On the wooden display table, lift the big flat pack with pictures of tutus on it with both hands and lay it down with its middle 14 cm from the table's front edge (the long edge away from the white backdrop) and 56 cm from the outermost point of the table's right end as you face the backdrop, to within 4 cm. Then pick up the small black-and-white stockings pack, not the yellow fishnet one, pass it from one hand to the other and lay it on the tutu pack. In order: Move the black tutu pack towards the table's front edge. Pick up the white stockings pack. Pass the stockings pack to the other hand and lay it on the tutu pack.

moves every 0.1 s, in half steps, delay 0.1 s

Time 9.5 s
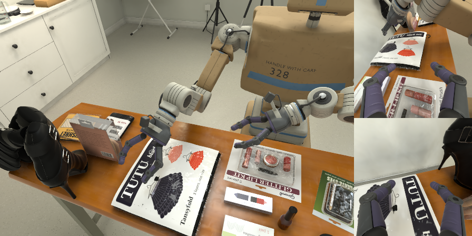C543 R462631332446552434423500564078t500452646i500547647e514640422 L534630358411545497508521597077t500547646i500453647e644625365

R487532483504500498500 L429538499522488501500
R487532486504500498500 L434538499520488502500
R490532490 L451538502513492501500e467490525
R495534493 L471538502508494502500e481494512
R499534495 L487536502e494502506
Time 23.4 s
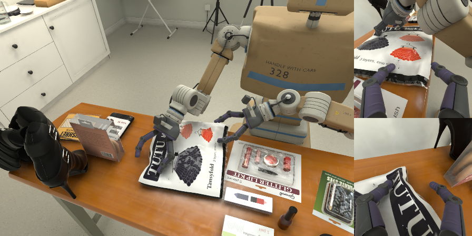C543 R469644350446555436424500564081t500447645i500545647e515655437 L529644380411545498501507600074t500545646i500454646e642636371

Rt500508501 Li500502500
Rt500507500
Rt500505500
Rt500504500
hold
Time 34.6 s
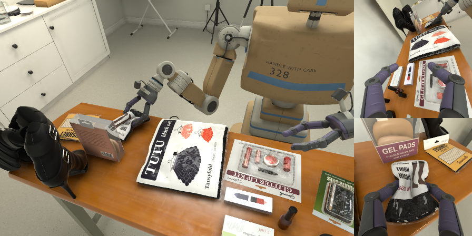C543 R447643399438555444433500574042t500466646i500524646e520662445 L567612339407538498515543589065t500541646i500460646e673617352

R517434491
R517438491496498502500i500499500
R515450495496498502500t500501500
R511466497
R505482499
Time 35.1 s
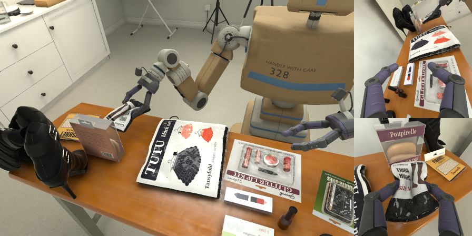C543 R450629397437552443433500574044t500465646i500525647e511657447 L567612339407538498515543589065t500541646i500460646e673617352

Ri500499500
hold
hold
hold
hold
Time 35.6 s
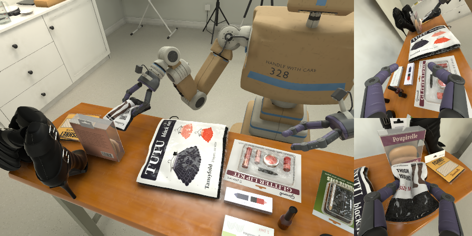C543 R450628397437552442432500574045t500465646i500526647e510657446 L567612339407538498515543589065t500541646i500460646e673617352

hold
hold
hold
hold
hold
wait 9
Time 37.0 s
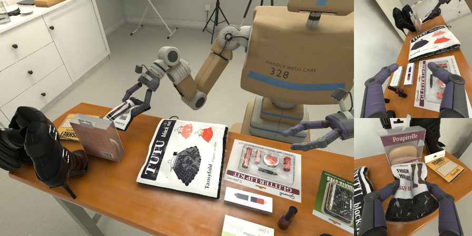C543 R450628397437552442432500574045t500465646i500526647e510657446 L567612339407538498515543589065t500541646i500460646e673617352

hold
R518492497498498503500 L500496500495502501500t500504500i500497500
R536490489495496504500 L499496497487504502500
R561486478494494506500 L496496495479508504500i500497500
R581480471492492507500 L493494492473510507500
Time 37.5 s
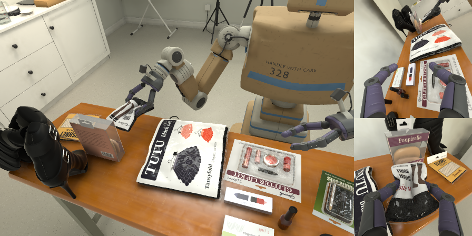C543 R457626394437549440431500572045t500465646i500526647e511659448 L566612338407536498517551585070t500544646i500457646e673617352

R593478466492490507500 L492494491467510509500
R598478462491488508500 L492494491466512508500
R595478455493486508500 L491494492466512508500
R589478450494482506500 L492492491466512508500
R579478439495478504500 L490492490466512508500
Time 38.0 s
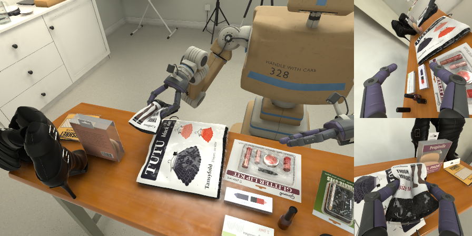C543 R480622383441541431424499565045t500465646i500526647e510659451 L563610335404529498521574564071t500545646i500457646e673619352

R571478428496474502500 L490492490466512508500
R566476421498472499500 L489494491466512508500
R565476420498472499500 L492494491466512508500
R566476421498470499500 L492492491466512508500
R569478424500470500500 L492492491466512508500
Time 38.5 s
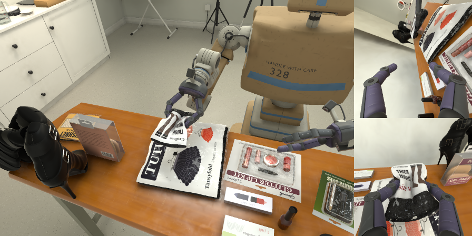C543 R496617365456539419412500548045t500465646i500526647e516656438 L560609332403523500521590538071t500545646i500457646e673618352

R574476432500470500500 L491494492467512509500
R579476439500468500500 L489492491466512508500
R585476445500466500500 L487492490466510508500
R585478448500466500500 L483492493468510507500
R574480455500472500500 L471496497478508506500
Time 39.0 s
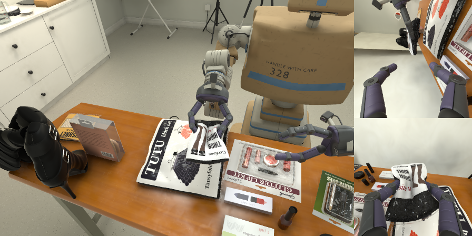C543 R519612346483540410402500518045t500465646i500526647e536651420 L556608329402517505517598504071t500545646i500457646e670616352

R559482465500476500500 L459496499486504504500
R537488480500484500500 L444500505493502500500
R518492492 L439500506
L435500509
L440500507
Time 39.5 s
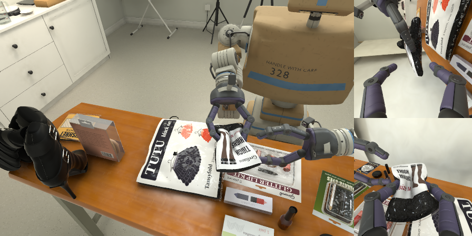C543 R528609340494541409400500507045t500465646i500526647e544647415 L542608330401516507516599497071t500545646i500457646e657611354

L455498506
L469498505
hold
L498496503
hold
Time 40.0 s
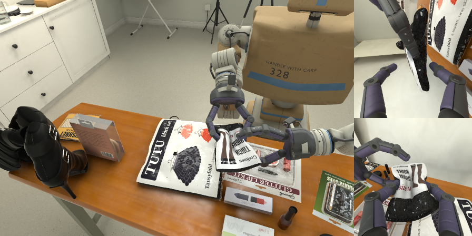C543 R528609340494541409400500507045t500465646i500526647e544647415 L535609330401516506516599497071t500545646i500457646e649607357

hold
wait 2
Lt500494500i500506500
Lt500488500i500512500
Lt500488500i500512500
Lt500488500i500512500
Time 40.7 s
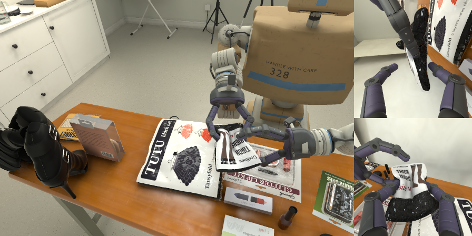C543 R528609340494541409400500507045t500465646i500526647e544647415 L535609330401516506516599497062t500540646i500461646e649607357

Lt500488500i500512500
Lt500488500i500512500
Lt500488500i500512500
Lt500489500i500512500
Lt500497499i500504499
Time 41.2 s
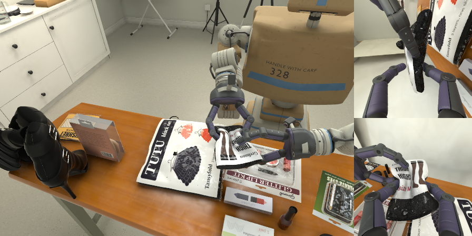C543 R528609340494541409400500507045t500465646i500526647e544647415 L535609330401516506516599497026t500521646i500478647e649607357

Lt500493497i500511496
Lt500488495i500517493
Lt500486495i500519492
Rt500501500i500499500 Li500514495
Rt500493501i500508501 Lt500492497
